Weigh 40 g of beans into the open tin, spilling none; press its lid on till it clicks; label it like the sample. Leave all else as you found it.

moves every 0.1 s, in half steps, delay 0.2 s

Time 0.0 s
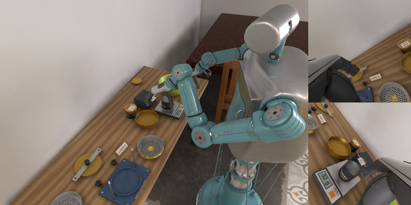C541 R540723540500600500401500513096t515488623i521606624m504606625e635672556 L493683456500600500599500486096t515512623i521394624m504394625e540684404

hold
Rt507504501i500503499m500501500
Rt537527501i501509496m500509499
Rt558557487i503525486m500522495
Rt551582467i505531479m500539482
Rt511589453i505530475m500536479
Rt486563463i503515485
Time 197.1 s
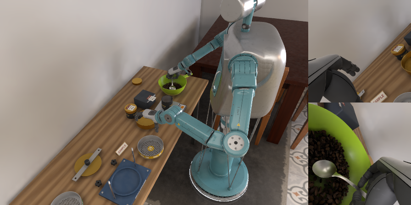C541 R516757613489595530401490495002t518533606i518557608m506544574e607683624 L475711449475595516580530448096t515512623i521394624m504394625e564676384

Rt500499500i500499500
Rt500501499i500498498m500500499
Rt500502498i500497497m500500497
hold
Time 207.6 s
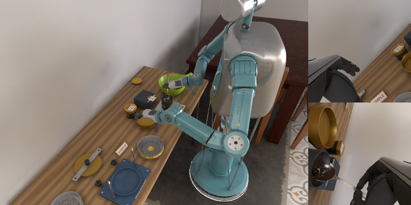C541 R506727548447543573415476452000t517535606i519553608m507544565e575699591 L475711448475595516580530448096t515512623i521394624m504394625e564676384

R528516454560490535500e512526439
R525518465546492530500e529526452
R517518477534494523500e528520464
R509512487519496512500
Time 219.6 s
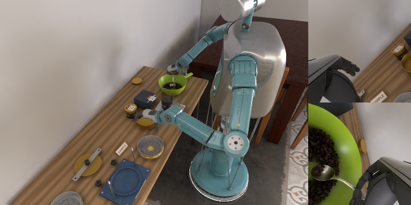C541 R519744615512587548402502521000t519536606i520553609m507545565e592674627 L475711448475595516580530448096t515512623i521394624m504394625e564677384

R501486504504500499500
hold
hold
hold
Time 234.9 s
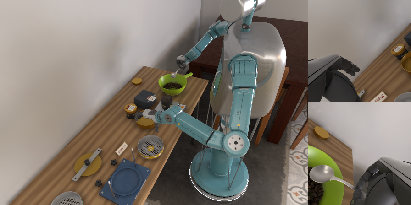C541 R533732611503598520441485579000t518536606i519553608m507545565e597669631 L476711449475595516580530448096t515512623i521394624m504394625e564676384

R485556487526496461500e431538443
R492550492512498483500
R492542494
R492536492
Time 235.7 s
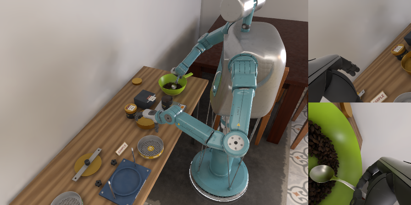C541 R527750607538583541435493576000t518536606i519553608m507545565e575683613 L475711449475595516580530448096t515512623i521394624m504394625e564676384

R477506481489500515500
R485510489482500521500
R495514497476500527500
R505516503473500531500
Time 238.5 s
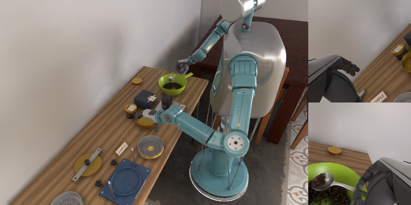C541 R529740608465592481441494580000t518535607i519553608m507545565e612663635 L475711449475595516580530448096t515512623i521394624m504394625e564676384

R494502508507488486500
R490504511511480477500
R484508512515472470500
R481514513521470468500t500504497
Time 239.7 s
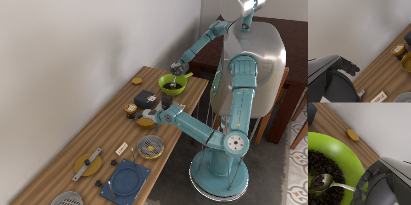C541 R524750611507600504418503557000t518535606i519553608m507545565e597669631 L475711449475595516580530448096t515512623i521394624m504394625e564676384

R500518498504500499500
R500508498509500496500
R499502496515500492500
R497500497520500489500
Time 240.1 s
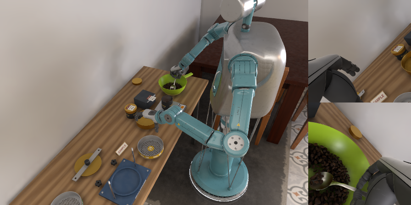C541 R524755611509599508418503557000t518535606i519553608m507545565e595673629 L475711449475595516580530448096t515512623i521394624m504394625e564676384

R497500497523500486500
R498500499525500486500
R500500498524500488500
R500500498515500492500
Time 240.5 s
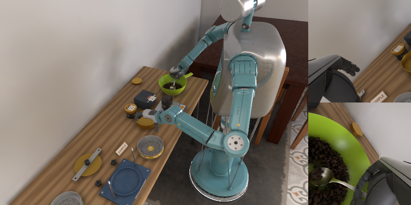C541 R524755611516597520418501557000t518535606i519553608m507545565e590675626 L475711448475595516580530448096t515512623i521394624m504394625e564676384

R500500500
hold
hold
hold
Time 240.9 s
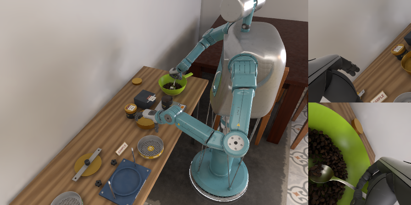C541 R524755611522593531418500557000t518536606i519553608m507545565e586678623 L475711449475595516580530448096t515512623i521394624m504394625e564676384

hold
hold
hold
hold
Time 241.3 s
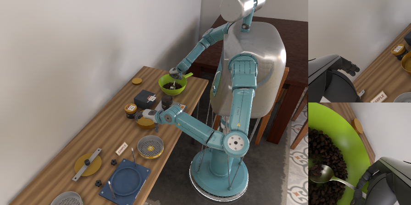C541 R524755611522593531418500557000t518536606i519553608m507545565e586678623 L475711448475595516580530448096t515512623i521394624m504394625e564676384

hold
hold
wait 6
Rt501503499
hold
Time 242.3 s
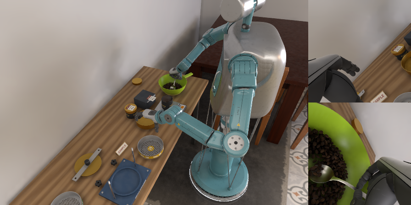C541 R524755611522593531418500557000t518536606i519553608m507545565e586678623 L475711449475595516580530448096t515512623i521394624m504394625e564676384

hold
hold
hold
hold
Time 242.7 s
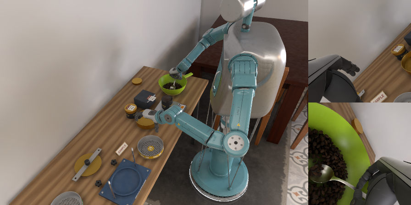C541 R524755611522593531418500557000t518536606i519553608m507545565e586678623 L475711449475595516580530448096t515512623i521394624m504394625e564676384

hold
hold
hold
hold
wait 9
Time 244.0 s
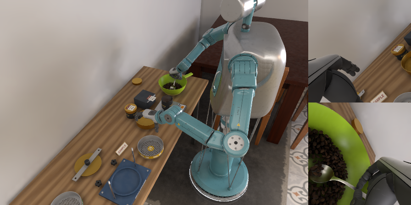C541 R524755611522593531418500557000t518536606i519553608m507545565e586678623 L475711449475595516580530448096t515512623i521394624m504394625e564676384

hold
hold
hold
hold
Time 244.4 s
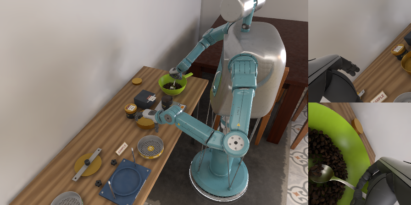C541 R524755611522593531418500557000t518536606i519553608m507545565e586678623 L475711449475595516580530448096t515512623i521394624m504394625e564676384

hold
hold
hold
hold
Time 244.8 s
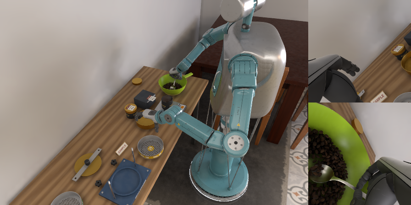C541 R524755611522593531418500557000t518536606i519553608m507545565e586678623 L475711449475595516580530448096t515512623i521394624m504394625e564676384

hold
hold
hold
hold
R499498496504496507500
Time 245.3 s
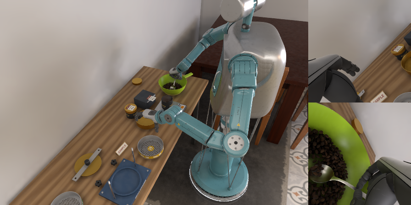C541 R524755611522593531418500557000t518536606i519553608m507545565e586678623 L475711449475595516580530448096t515512623i521394624m504394625e564676384

R498494492508490515500
R497494488509488518500
R494496485506490517500e504502501
R492500483499494513500
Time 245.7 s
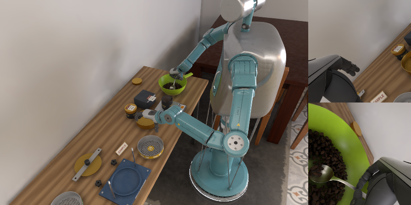C541 R524754611516593534416494554000t518536606i519553608m507545565e587678623 L475711449475595516580530448096t515512623i521394624m504394625e564676384

R490504484490498511500
R492508485484500510500
R495508489482500511500
R494504491480500511500
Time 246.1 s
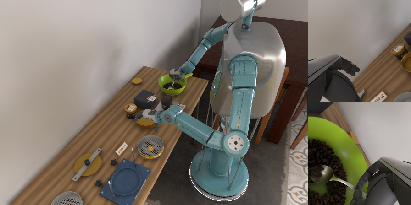C541 R521754607505594534415486550000t518536606i519553608m507545565e588679623 L475711448475595516580530448096t515512623i521394624m504394625e564677384

R494502491478500511500
R496498493478500511500
R500494498478500511500
R500488500476500512500
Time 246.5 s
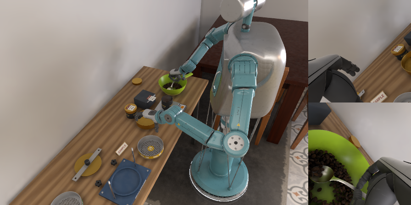C541 R520756604496598518416487553000t518536606i519553608m507545565e593677626 L475711449475595516580530448096t515512623i521394624m504394625e564677384

R502484501476500512500
R503478505477500514500
R505472511477500514500
R511468520477500514500
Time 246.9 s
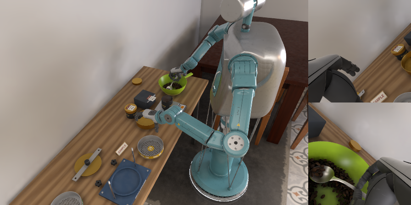C541 R519753604486599501417488555000t518536606i519553608m507545565e599673629 L475711449475595516580530448096t515512623i521394624m504394625e564677384

R515464527475500514500
R515464529476500512500
R515464527480500511500
R514472523484500510500
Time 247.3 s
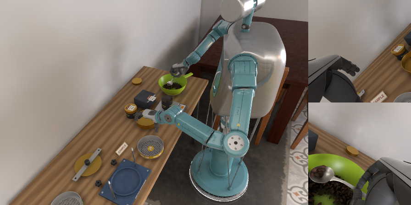C541 R521747607477596486418489557000t518536606i519553608m507545565e606666633 L475711449475595516580530448096t515512623i521394624m504394625e564677384

R511482520485500508500
R505492511
R501498504
hold
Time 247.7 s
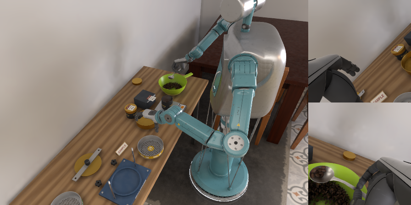C541 R524740612470592473419490558000t518536606i519553608m507545565e613658636 L475711448475595516580530448096t515512623i521394624m504394625e564677384

hold
hold
R505496505513506493500
R511492510529512483500
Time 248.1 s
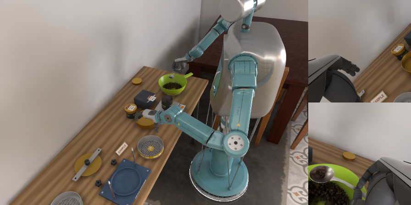C541 R524740612470591473419491558000t518536606i519553608m507545565e613658636 L475711448475595516580530448096t515512623i521394624m504394625e564677384

R513488513546518468500e462514495
R515490513559524455500
R511496510563528446500
R505506505560528442500
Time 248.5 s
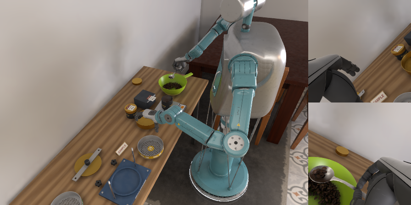C541 R526739614480598493423489563000t518536606i519553608m507545565e609659636 L475711449475595516580530448096t515512623i521394624m504394625e564677384

R498518500550522451500
R495528497536514462500
R493538496521508478500
R492544494e470524470
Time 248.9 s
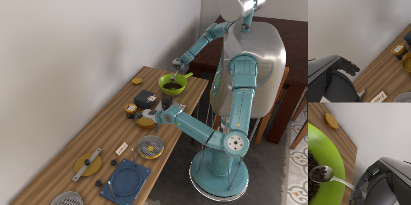C541 R529741618524590536432489573000t518536606i519553608m507545565e586675625 L475711448475595516580530448096t515512623i521394624m504394625e564677384

R492542494501500498500
R492534492
R486526485499500502500
R479516482497500505500
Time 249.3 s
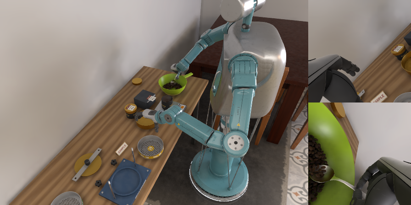C541 R528749617532585541433490573000t518536606i519553608m507545565e581680619 L475711449475595516580530448096t515512623i521394624m504394625e564676384

R474510479495500505500
R474506477495500505500
R474504479497500505500
R476504479495500505500
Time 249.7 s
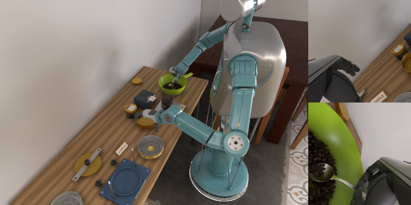C541 R523753613529587539433490574000t518536606i519553608m507545565e578682616 L475711449475595516580530448096t515512623i521394624m504394625e564676384

R482506486492500510500
R489508490487498515500
R497508497480498521500
R502508501477500526500
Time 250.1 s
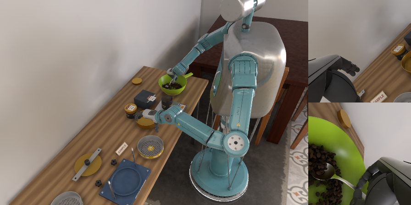C541 R519754609524591535434489574000t518536606i519553608m507545565e578683615 L475711448475595516580530448096t515512623i521394624m504394625e564676384

R505502503479500526500
R505494503479500524500e534482531
R505486503479500522500
R507482502480500521500
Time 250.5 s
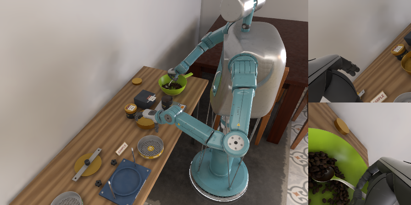C541 R518755608509597522435488575000t518536606i519553608m507545565e585682619 L475711449475595516580530448096t515512623i521394624m504394625e564676384

R511478503481500523500
R515474503477500526500
R523468501477500526500
R527462502477500524500
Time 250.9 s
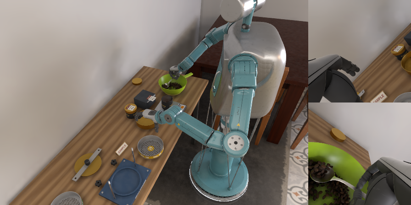C541 R520751608490599506438489577000t518536606i519553608m507545565e596676627 L475711449475595516580530448096t515512623i521394624m504394625e564676384

R530462503479500524500
R532468505481500523500
R528476506484500518500
R520484505488500511500
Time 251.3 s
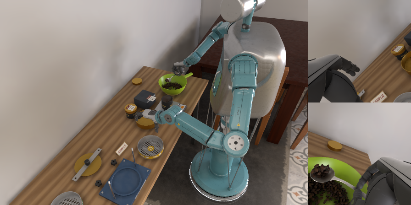C541 R524744608474596492439490579000t518536606i519553608m507545565e605669632 L475711449475595516580530448096t515512623i521394624m504394625e564676384

R509492504
R502498501499500502500
R500500500
hold
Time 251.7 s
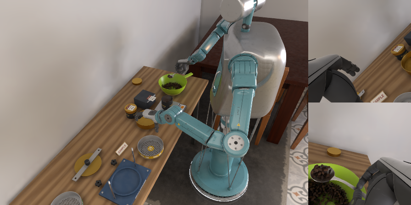C541 R528740609464592484440491580000t518536606i519553608m507545565e611663634 L475711448475595516580530448096t515512623i521394624m504394625e564676384

hold
hold
hold
hold
